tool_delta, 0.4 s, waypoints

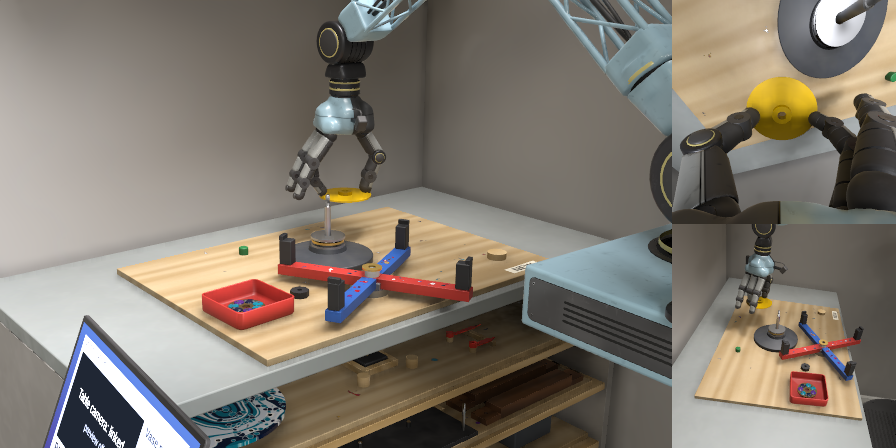R 16 437 1694, -1 100 0, -96 -1 -29, 67, tips 0 -45 176, 30 99 175, 0 45 178, -30 99 175. Camera 559, 0 29 96, 100 0 0

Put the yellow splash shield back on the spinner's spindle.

R578546447500501500485t500516497i500499501m500473494r500496501
